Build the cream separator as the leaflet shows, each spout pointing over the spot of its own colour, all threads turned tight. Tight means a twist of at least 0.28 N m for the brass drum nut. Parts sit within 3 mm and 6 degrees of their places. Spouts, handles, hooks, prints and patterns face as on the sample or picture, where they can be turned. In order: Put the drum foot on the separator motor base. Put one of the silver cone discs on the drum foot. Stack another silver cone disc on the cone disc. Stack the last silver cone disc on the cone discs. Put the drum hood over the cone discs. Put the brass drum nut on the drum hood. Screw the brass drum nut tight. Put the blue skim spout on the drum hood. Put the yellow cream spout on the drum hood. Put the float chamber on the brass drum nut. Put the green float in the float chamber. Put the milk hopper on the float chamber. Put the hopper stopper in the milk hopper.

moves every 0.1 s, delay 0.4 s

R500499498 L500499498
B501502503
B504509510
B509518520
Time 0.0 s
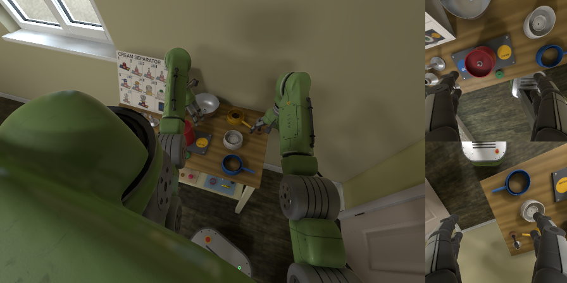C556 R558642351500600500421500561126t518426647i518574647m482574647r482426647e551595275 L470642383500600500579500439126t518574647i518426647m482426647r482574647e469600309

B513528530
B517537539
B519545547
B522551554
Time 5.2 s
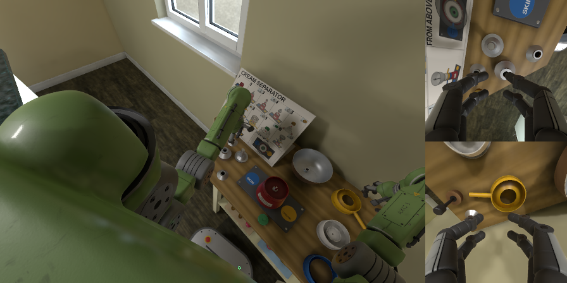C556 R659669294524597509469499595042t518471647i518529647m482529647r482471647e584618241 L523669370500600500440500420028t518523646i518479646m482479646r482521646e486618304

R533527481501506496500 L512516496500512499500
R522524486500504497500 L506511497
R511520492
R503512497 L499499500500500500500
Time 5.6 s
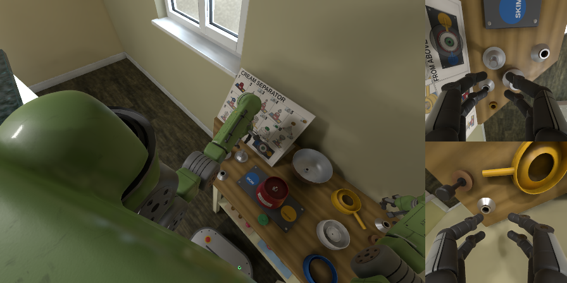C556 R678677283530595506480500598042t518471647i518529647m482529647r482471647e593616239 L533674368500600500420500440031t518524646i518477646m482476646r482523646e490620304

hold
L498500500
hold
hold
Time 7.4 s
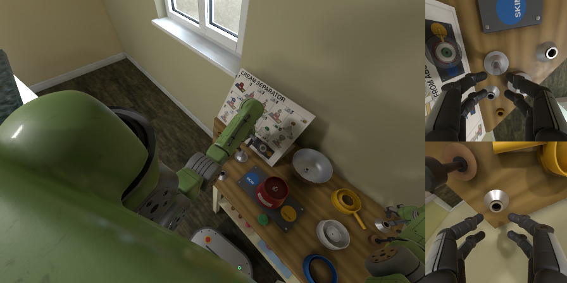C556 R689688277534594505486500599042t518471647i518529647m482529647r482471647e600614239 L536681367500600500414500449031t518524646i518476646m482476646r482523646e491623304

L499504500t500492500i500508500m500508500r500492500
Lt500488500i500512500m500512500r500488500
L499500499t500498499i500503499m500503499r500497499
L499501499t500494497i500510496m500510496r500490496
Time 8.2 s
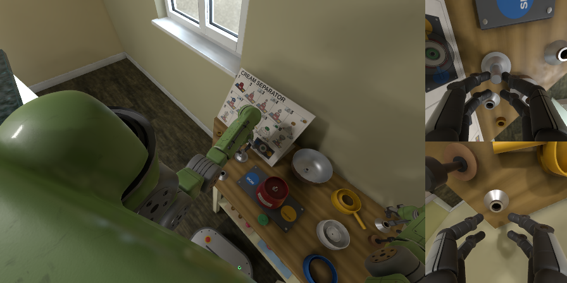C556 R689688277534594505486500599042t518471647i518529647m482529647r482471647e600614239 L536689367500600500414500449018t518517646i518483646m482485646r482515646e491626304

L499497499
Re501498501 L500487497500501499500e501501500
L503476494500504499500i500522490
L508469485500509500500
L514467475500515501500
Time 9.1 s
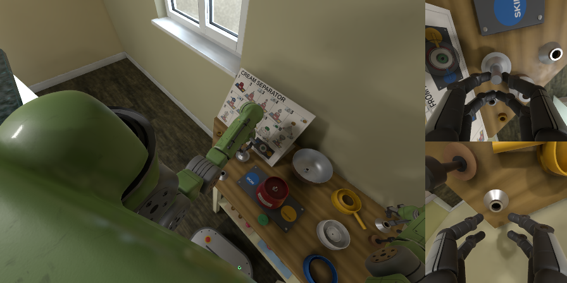C556 R689688277534594505486500599042t518471647i518529647m482529647r482471647e600614239 L537683365501600500412501452013t518515645i518485645m482494642r482506642e491625302

L519467469499519500500
L518469469499519501500
L518475468499519501500e508482491
Re501498501 L518483468499519500500e506485490
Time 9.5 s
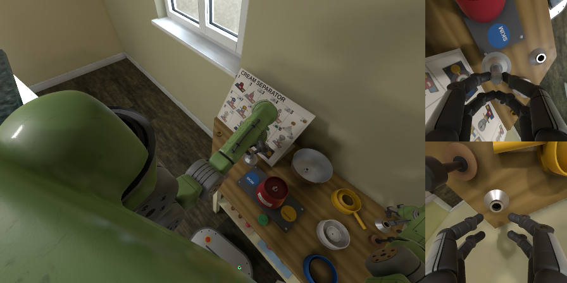C556 R689688277534594505486500599042t518471647i518529647m482529647r482471647e600614239 L545668352500600501402501479013t518515645i518485645m482494642r482506642e492622297

Re501501501 L518491469499519500500e505487490
L517497469499519500500e506493490
L518497469500519500500e508497491
L517498469500519500500e509500492
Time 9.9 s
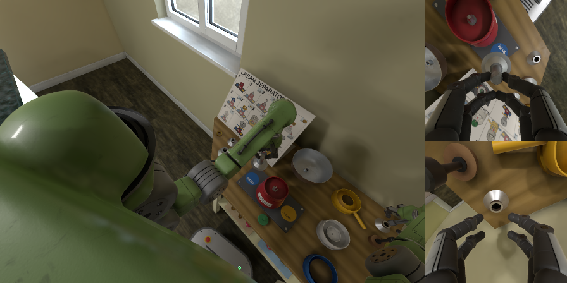C556 R689689277534594505486500599042t518471647i518529647m482529647r482471647e600614239 L553657339500600501400500505013t518515645i518486645m482494642r482506642e495616293

L517497470499519500500e509500492
L516498471499518499500e509499493
L513504477499514499500
L508509485500509500500
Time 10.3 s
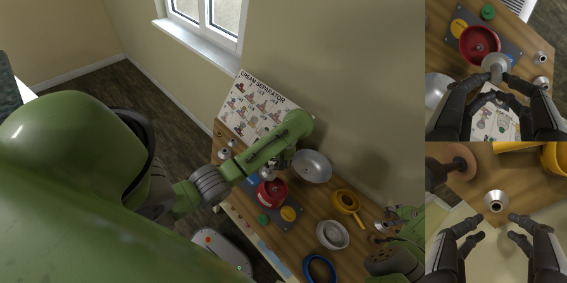C556 R689689277534594505486500599042t518471647i518529647m482529647r482471647e600615239 L561655327500600501405499532013t518515645i518486645m482494642r482506642e497614289

L503507493500504500500
hold
hold
hold
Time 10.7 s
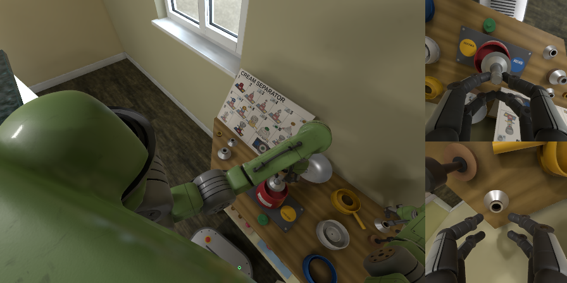C556 R688689277534594505486500599042t518471647i518529647m482529647r482471647e600615239 L568655315500600500416500554013t518515645i518486645m482494642r482506642e499614285

hold
L499503499
L499508499
L499512499500501500500
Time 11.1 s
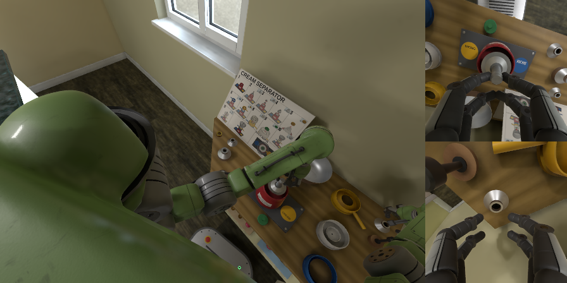C556 R688689277534594505486500599042t518471647i518529647m482529647r482471647e600615239 L569657314500600500418500557013t518515645i518486645m482494642r482506642e500615285

L499512500500503500500
L500508499500510500500
L501502498500516499500
L500502497500520500500
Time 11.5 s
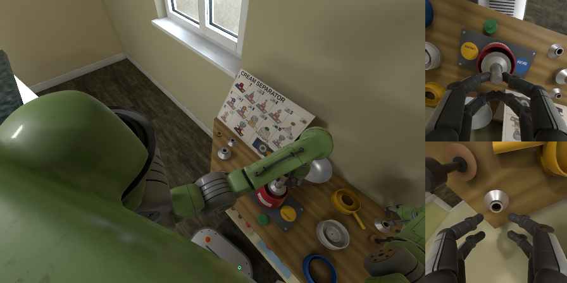C556 R689689277534594505486500599042t518471647i518529647m482529647r482471647e600615239 L569659314500600500418500557013t518515645i518486645m482494642r482506642e500616285

L500502497500521500500
L500502497500522500500
L500502498500520500500
L499502498500513500500
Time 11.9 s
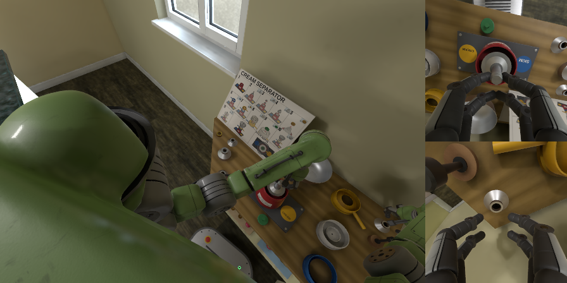C556 R689689278534594505486500599042t518471647i518529647m482529647r482471647e600615239 L570662313500600500425500567013t519515645i518486645m482494642r482506642e500618285

hold
hold
hold
L499502499500508500500
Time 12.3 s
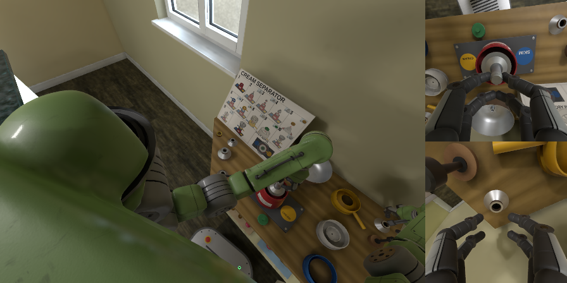C556 R689689278534594505486500599042t518471647i518529647m482529647r482471647e600615240 L571661313500600500445500584013t519515645i518486645m482494642r482506642e501619285

L499502498500516500500
L499502497500520500500
L499502497500521500500
L499501496500521500500
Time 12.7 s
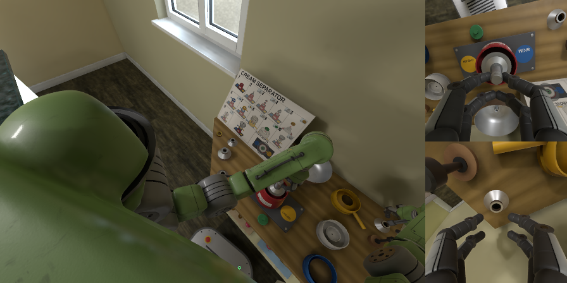C556 R689689278534594505486500599042t518471647i518529647m482529647r482471647e600615240 L571662312500600500452500588013t518515645i518486645m482494642r482506642e501619285

L498501496500520499500
L499499498500513499500
L498499499
hold
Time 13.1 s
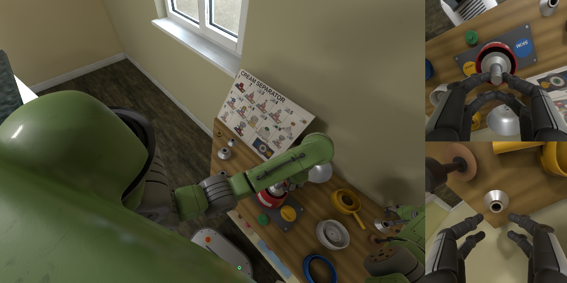C556 R689689278534594505486500599042t518471647i518529647m482529647r482471647e600615240 L571662311500600500471500596013t518515645i518486645m482494642r482506642e501620284

hold
L499501500500498500500
L499503501500495500500
L498505501500494500500
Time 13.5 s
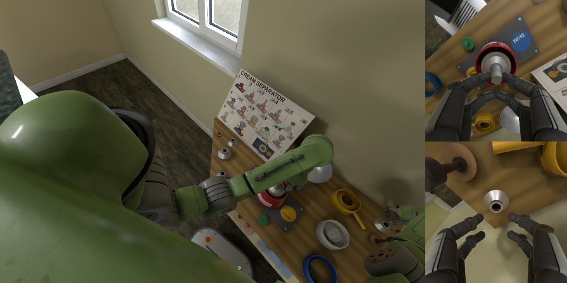C556 R688689277534594505486500599042t518471647i518529647m482529647r482471647e600615239 L571662310501600500494500600013t518515645i518486645m482494642r482506642e501621284

L498504501500495500500
L498503500500497500500
hold
hold
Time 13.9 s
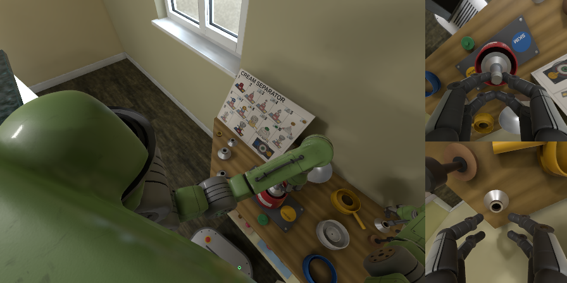C556 R689689277534594505486500599042t518471647i518529647m482529647r482471647e600615239 L571663310500600500492500600013t518515645i518486645m482494642r482506642e501621284

hold
Lt500492497i500511496m500506497r500494497
L499500500t500500501i500501500m500501500r500499500
Lt500501500i500499500m500499500r500501500
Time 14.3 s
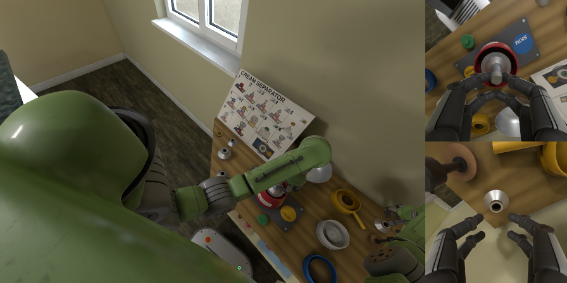C556 R689689277534594505486500599042t518471647i518529647m482529647r482471647e600615239 L571665311500600500486500599013t518515645i518486645m482494642r482506642e501622284

L498499500t500502500i500499500m500498500r500502500
Li500499500m500498500r500502500
Lt500503500i500498500m500498500r500502500
L499498500t500507500i500492500m500489502r500511502
L499496500i500491501m500487503r500513503
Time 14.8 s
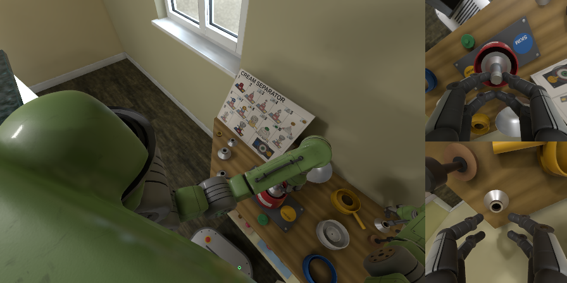C556 R689689278534594505486500599042t518471647i518529647m482529647r482471647e600615239 L571665311500600500486500599016t518516646i518484646m482493643r482507643e501622284

L499492499i500494501m500487503r500513503
L498488500t500502501
L496482504500499500500m500495501r500505501
L493478510500498500500
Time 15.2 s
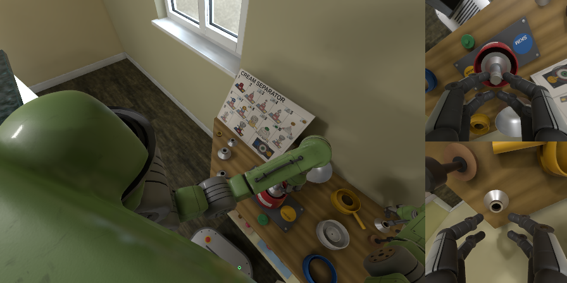C556 R689689277534594505486500599042t518471647i518529647m482529647r482471647e600615239 L571664311500600500486500599023t518520646i518481646m482490643r482510643e501622284

Re501500501 L487481523500496500500e497483508
Re501501501 L480489537500493500500t500502500i500498500m500497500r500504500e493483512
L476502545500492500500t500504500i500496500m500495500r500505500
L475512548500491500500
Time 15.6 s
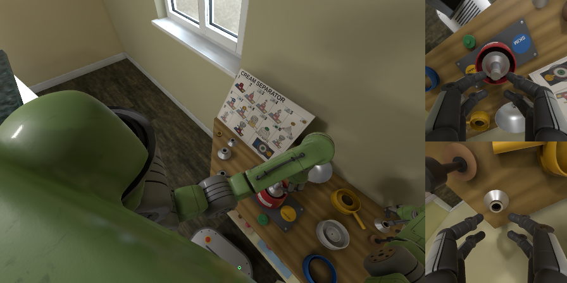C556 R689689277534594505486500599042t518471647i518529647m482529647r482471647e600615239 L571660311500600500486500599034t518525647i518475647m482477646r482523646e501619284

L475519548500491500500
L475521547501492500500
L475523546501492500500
L475523546501491500500
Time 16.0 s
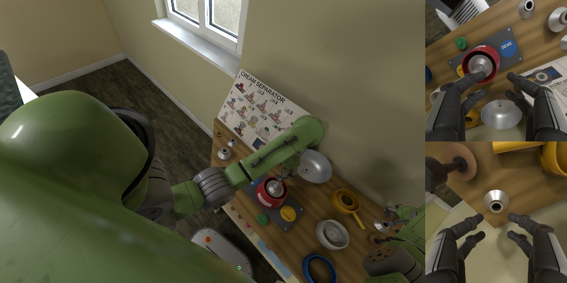C556 R689690278534594505486500599042t518471647i518529647m482529647r482471647e600616239 L564656324501600500477500597037t518526647i518473647m482474646r482526646e499614289

L475523547501491500500
L475523547501492500500
L476523547501492500500
L476523547501491500500
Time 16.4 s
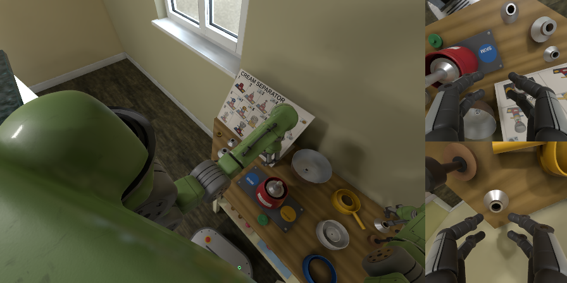C556 R689690277534594505486500599042t518471647i518529647m482529647r482471647e600616239 L556663341500600500467500595041t518529647i518471647m482471646r482529646e496618296

Re502494502 L476523547501491500500e500501516
L476523546501492500500e499498529
Re502497501 L477522544501492500500
L479521540501493500500
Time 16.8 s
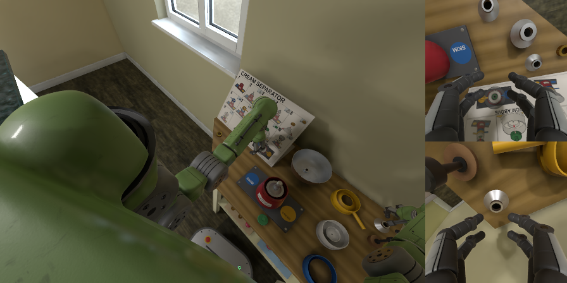C556 R689690277534594505486500599042t518471647i518529647m482529647r482471647e600616239 L545674363500600499455501589042t518529647i518471647m482471646r482529646e495620305

L485518529502495499500
L491517516501497499500
L496511506
hold
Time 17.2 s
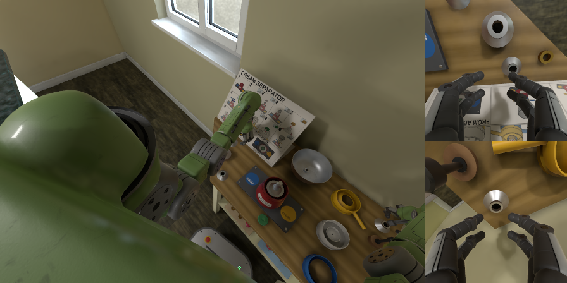C556 R688689277533594505486500599042t518471647i518529647m482529647r482471647e600615239 L536684382500600499444501583042t518529647i518471647m482471646r482529646e495618317

hold
L500499499501500500500
hold
hold
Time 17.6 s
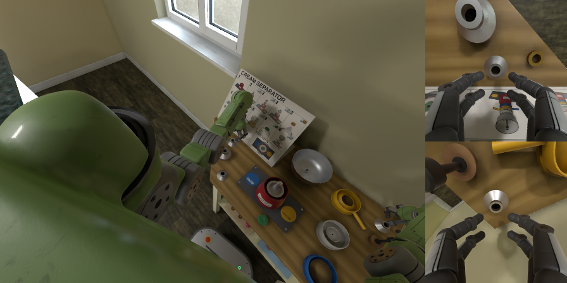C556 R689689277534594505486500599042t518471647i518529647m482529647r482471647e600615239 L531691390501600499440501580042t518529647i518471647m482471646r482529646e495616323

L500506499
L501512498
L501516498
L500515499
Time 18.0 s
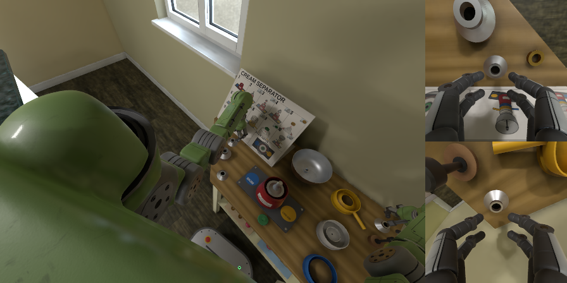C556 R689689277534594505486500599042t518471647i518529647m482529647r482471647e600615239 L532691391500600500440500580042t518529647i518471647m482471646r482529646e495616323

L499512499
L499508499t500497500i500503500m500502500r500498500
L499503499t500491500i500509500m500508500r500492500
L499501499t500487500i500512500m500512500r500488500
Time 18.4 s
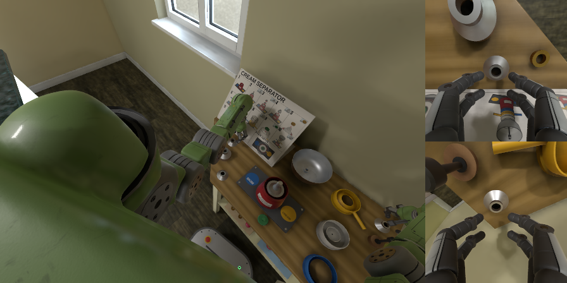C556 R689689277534594505486500599042t518471647i518529647m482529647r482471647e600615239 L532695390500600500440500580042t518529647i518471647m482471646r482529646e496616324

Lt500488500i500513500m500512500r500488500
L499500499t500497500i500502500m500505500r500495500
Lt500500499i500501499m500505500r500495500
Lt500493498i500509497m500504499r500496499
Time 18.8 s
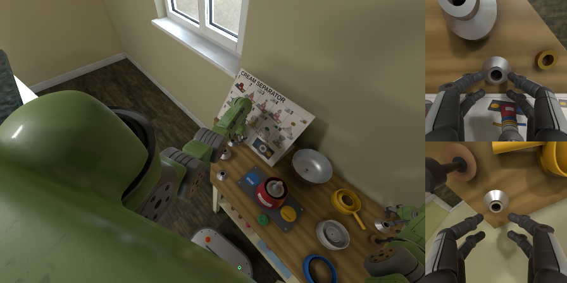C556 R689689277534594505486500599042t518471647i518529647m482529647r482471647e600615239 L532699390500600500440500580036t518525647i518474647m482473646r482527646e496616324

Lt500487496i500517495m500511496r500489496
Lt500482493i500523491m500517492r500483492
L499498498i500525491m500515493r500485493
L500487496
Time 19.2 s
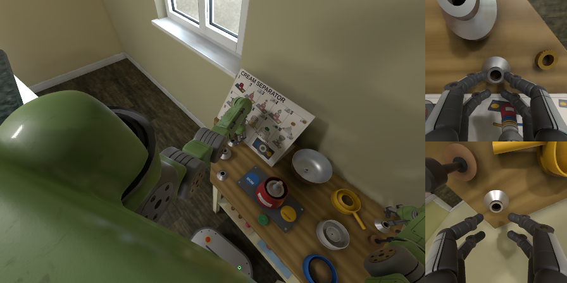C556 R689689277534594505486500599042t518471647i518529647m482529647r482471647e600615239 L532699391500600500440500580026t518520648i518478648m482483647r482517647e496616325

L502473493m500507497r500493497
L507463484
L512462472
L517465461
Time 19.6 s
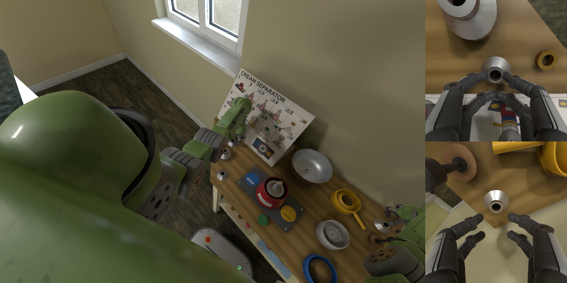C556 R689689277534594505486500599042t518471647i518529647m482529647r482471647e600615239 L532699390500600500440500580023t518517647i518478647m482494642r482506642e496616325

L521469455
L522472452
L523473452
L523473452
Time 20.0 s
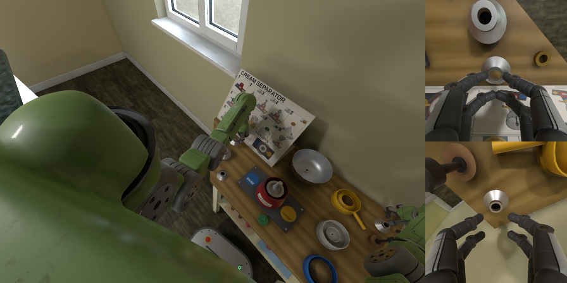C556 R689689277534594505486500599042t518471647i518529647m482529647r482471647e600615239 L535687384501600501440500580023t518517647i518478647m482494642r482506642e495619317

L523473452
L523472452
L522472452
L523472452e507490484
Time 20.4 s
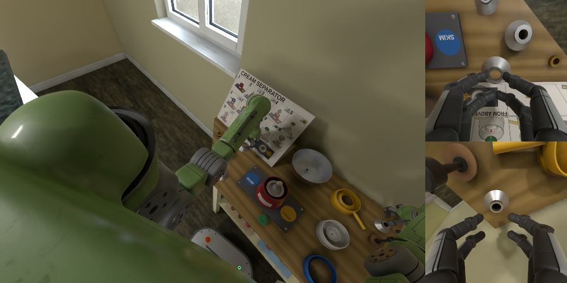C556 R689689277534594505486500599042t518471647i518529647m482529647r482471647e600615239 L544675366501600501440499580023t518517647i518478647m482494642r482506642e495620305

L523473451
L523473451
L522475451
L522481453
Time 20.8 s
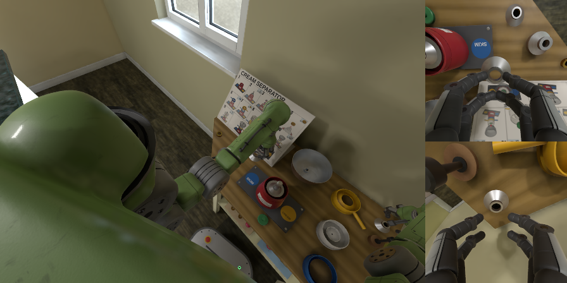C556 R689689277534594505486500599042t518471647i518529647m482529647r482471647e600615239 L553664347501600501440499580023t518517647i518478647m482494642r482506642e496617296

L521490456
L515500466
L509507478
L503507491
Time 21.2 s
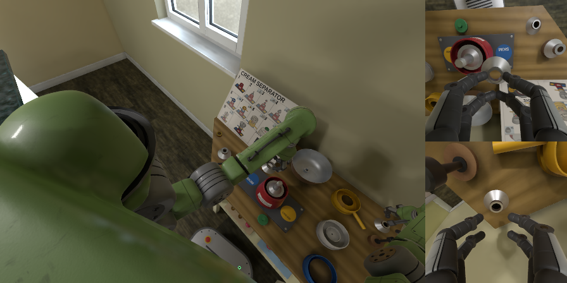C556 R689689277534594505486500599042t518471647i518529647m482529647r482471647e600615239 L562654330501600501440499580023t518517647i518478647m482494642r482506642e498611289

L500503497
hold
hold
hold
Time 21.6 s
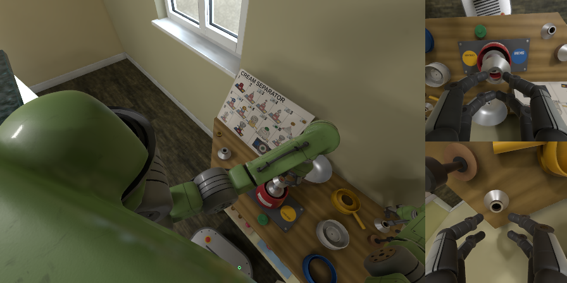C556 R689689278534594505486500599042t518471647i518529647m482529647r482471647e600615240 L569651314500600501440500580023t518517647i518478647m482494642r482506642e500610285

L499503501499500499500
L499509501499500498500
L499516501499500498500
L498521500
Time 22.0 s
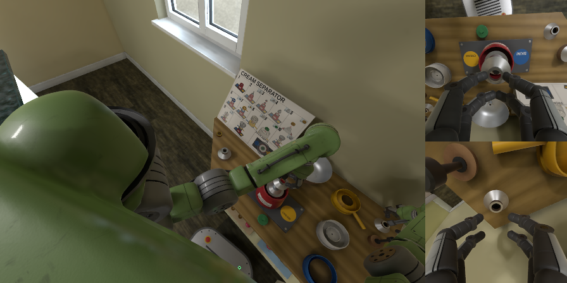C556 R689689277534594505486500599042t518471647i518529647m482529647r482471647e600615239 L570653313500600500440500580023t518517647i518478647m482494642r482506642e500610284

L498523500
L498524500
L499524500
L499522500
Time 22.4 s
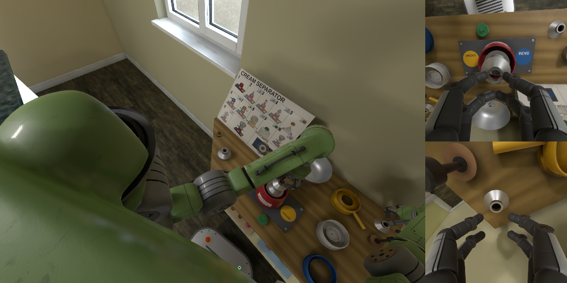C556 R689689277534594505486500599042t518471647i518529647m482529647r482471647e600615239 L570658313502600499440502580023t518517647i518478647m482494642r482506642e499612285

L499517500
L499511499
hold
L498501499
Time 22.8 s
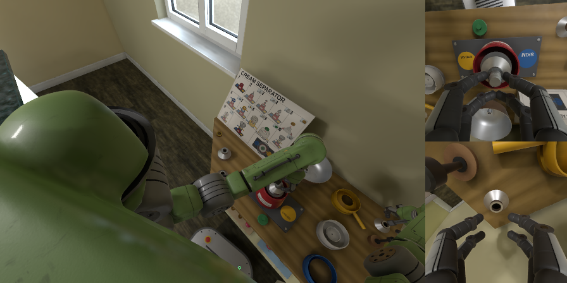C556 R689689277534594505486500599042t518471647i518529647m482529647r482471647e600615239 L570668313502600499440502580023t518517647i518478647m482494642r482506642e498617284

hold
hold
L499500500t500489496i500519493m500506497r500494497
Lt500496499i500507498m500502499r500498499
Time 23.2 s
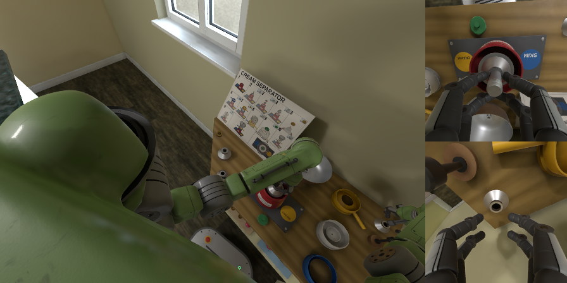C556 R689689277534594505486500599042t518471647i518529647m482529647r482471647e600615239 L570672313502600499440502580023t518517647i518478647m482494642r482506642e498620284

Lt500501500i500499500m500499500r500501500
Lt500501500m500499500r500501500
L498499500t500502500i500498500m500498500r500502500
L498498500t500502500i500498500m500498500r500502500
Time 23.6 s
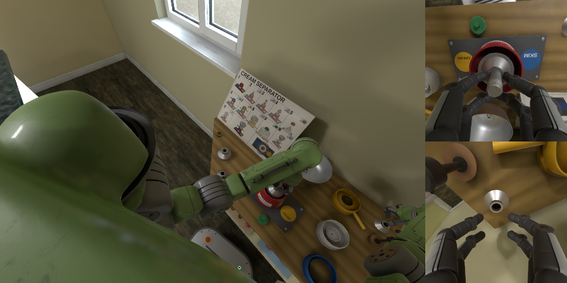C556 R689689277534594505486500599042t518471647i518529647m482529647r482471647e600615239 L570672313502600499440502580023t518518647i518478647m482494642r482506642e498620284

L499497500t500505499i500495499m500492501r500508501
L499496499t500509499i500491499m500483503r500517503
L499493499i500494499m500483503r500517503
L498488500i500498500m500487503r500513503
L498479501t500501500m500493501r500508501e503495502
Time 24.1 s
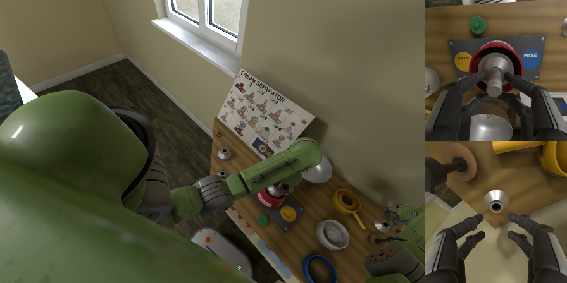C556 R689689277534594505486500599042t518471647i518529647m482529647r482471647e600615239 L570672313502600499440502580029t518520647i518476648m482492643r482508643e498620284

L496471501i500502500m500496501r500504501
L492466503
L485468506
L471479513500499501500
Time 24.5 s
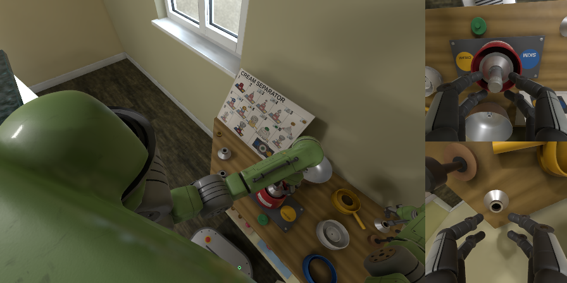C556 R689689277534594505486500599042t518471647i518529647m482529647r482471647e600615239 L570669313502600499440502580044t518529646i518469647m482475646r482525646e498618284

L459491519
L453506522500499501500
L454517521
L456527520501499501500
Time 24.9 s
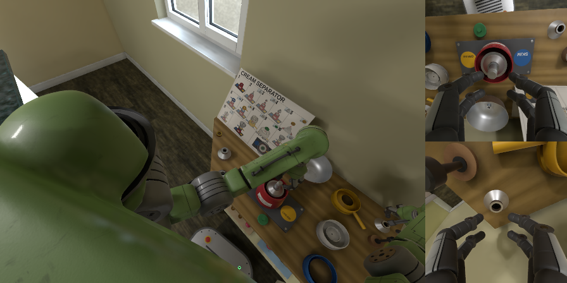C556 R688689277533594505486500599042t518471647i518529647m482529647r482471647e600615239 L567657314503600499440503580042t518529646i518471647m482472647r482529647e497614285

L459532520
L459535519
L459535519500499501500
Re501498501 L459534519e484521493
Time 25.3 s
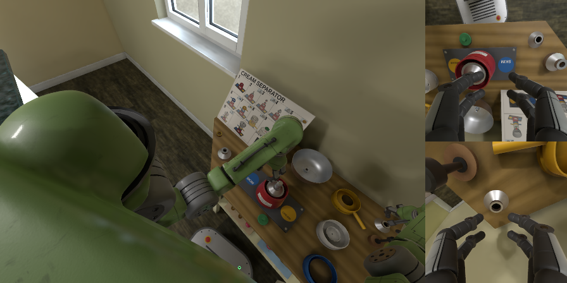C556 R689689277534594505486500599042t518471647i518529647m482529647r482471647e600615239 L551657323502600499439502579042t518529646i518471647m482472647r482529647e486616283

L459533519501499501500
L461532517
L466529515
L476525511501500501500
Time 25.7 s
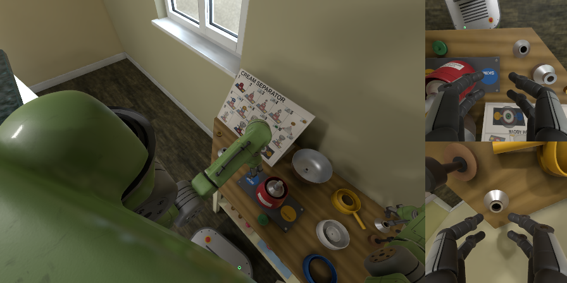C556 R689689277534594505486500599042t518471647i518529647m482529647r482471647e600615239 L534671331502600499438502579042t518529646i518471647m482472647r482529647e477624280

L486520507
L493513502
hold
hold
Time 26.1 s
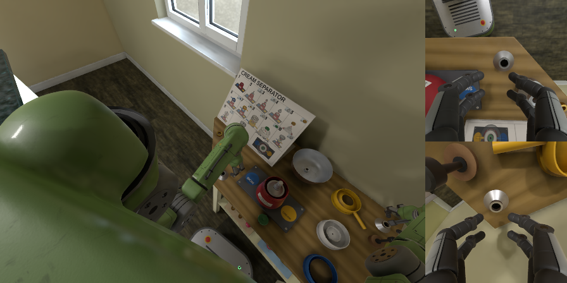C556 R689688277534594505486500599042t518471647i518529647m482529647r482471647e600614239 L519684338501600499438501578042t518529646i518471647m482472647r482529647e472630277

hold
L500506500
L500513499
L499517499500499500500
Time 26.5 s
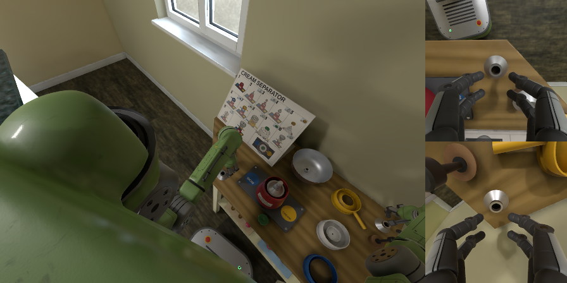C556 R689688277534594505486500599042t518471647i518529647m482529647r482471647e600614239 L515690340500600500438500578042t518529646i518471647m482472647r482529647e471632276

L499516499
L499513500
L499509500t500498500i500503500m500503500r500497500
L499504500t500492500i500509500m500509500r500491500
